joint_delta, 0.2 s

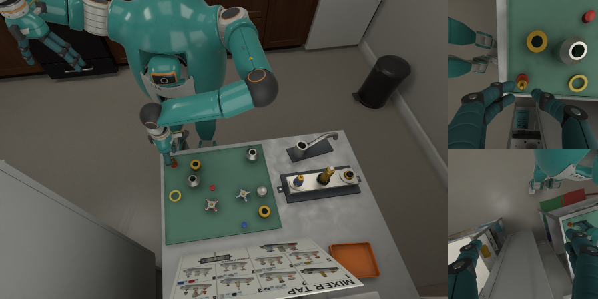R joints 120 86 -66 117 132 -110 -24, 289 -247 389, 0 0 -100, 0 100 0, 126, tips 0 -75 146, 12 74 147, -12 74 147. L joints 100 44 -89 109 -84 74 99, 384 50 84, -2 0 -100, 96 27 -2, 25, tips 0 21 145, 12 -20 147, -12 -21 147. Torso joints 485. Base. Camera 795 306 877, -50 -7 -86, -13 99 -1

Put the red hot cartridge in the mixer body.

L496500498503492494503501t500500500i500499500m500500500 B500500500
